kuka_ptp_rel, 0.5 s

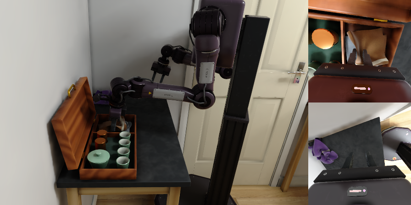R joints -24 8 -13 132 8 -92 88, 361 -168 118, 24 4 -97, -95 -17 -25, 37. L joints -8 -11 16 109 18 -90 -15, 419 293 46, 18 -8 -98, 36 -92 14, 20. Torso joints 836. Base. Camera -9 1132 600, 25 -87 -41, -95 -30 6

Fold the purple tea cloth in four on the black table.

L: PTP_REL {A1 0.11, A2 0.49, A3 0.15, A4 1.11, A5 -0.02, A6 -1.43, A7 0.04}
L: GRIP(19.5)
